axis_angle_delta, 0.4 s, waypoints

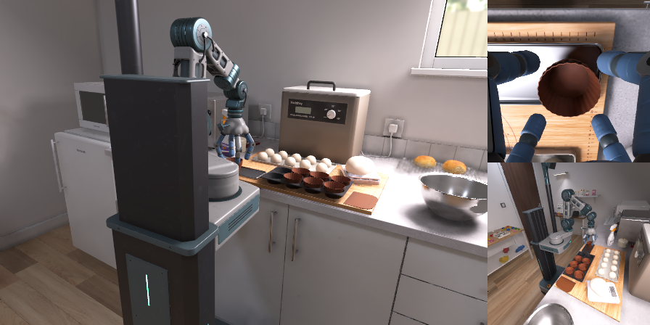R 394 123 926, 0 0 -100, 75 66 0, 82, tips 0 -51 157, 50 0 157, 0 51 157, -50 0 158. Base. Camera -632 -446 1281, 85 43 -31, 46 -89 2

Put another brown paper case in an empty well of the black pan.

position: 0.0 -0.1 -0.8; rotation: 0.02 -1.00 -0.06 0.1; gripper: 6.8; thumb: 0.0 0.8 0.0; index: -0.7 0.0 0.0; middle: 0.0 -0.7 0.0; ring: 0.7 0.0 0.0
base: 0.0 0.0 0.0
